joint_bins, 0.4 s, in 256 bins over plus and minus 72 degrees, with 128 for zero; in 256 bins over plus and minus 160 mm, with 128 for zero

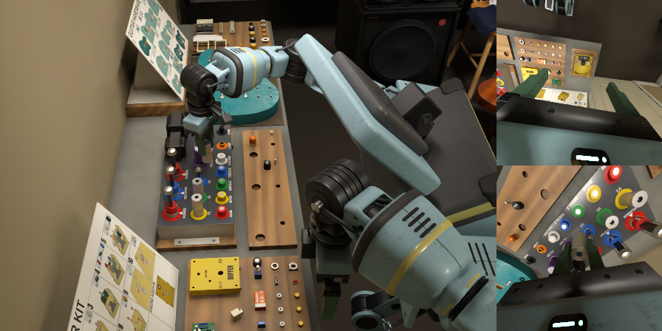R joints 134 40 -90 82 -82 99 -112, 586 -261 173, -1 0 -100, 44 90 0, 27. L joints 34 130 38 118 144 -98 45, 315 296 360, 0 0 -100, 0 100 0, 110. Torso joints 339. Base. Camera 404 811 1081, 5 -74 -67, -100 -5 -2

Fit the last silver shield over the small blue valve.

126 120 128 117 126 127 124 40 128 128 128 128 128 128 128 255 128 128 128 128
